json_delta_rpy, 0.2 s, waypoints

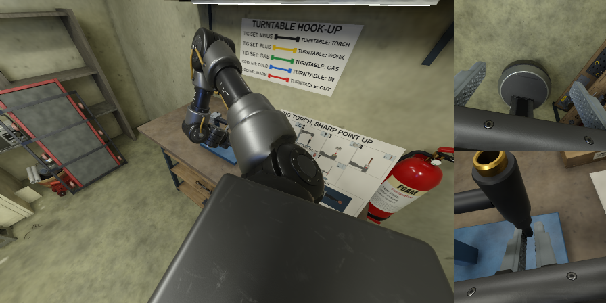R 299 -657 946, -15 -78 -61, -98 19 0, 12. L 628 84 1103, 0 0 -100, 0 -100 0, 110. Base. Head -66 43. Camera 85 -78 1443, 30 -67 -68, -91 -41 0

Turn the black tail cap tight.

{"right": {"position": {"x": 6.2, "y": -2.0, "z": 1.3}, "rotation": {"roll": 0.0, "pitch": -0.1, "yaw": 0.0}}, "left": {"position": {"x": -1.0, "y": 1.8, "z": 0.6}, "rotation": {"roll": -0.1, "pitch": -0.1, "yaw": 0.0}}, "base": {"forward": -0.2, "left": 0.0, "turn_left": 0.0}, "head": {"pan": 0.1, "tilt": 0.0}}
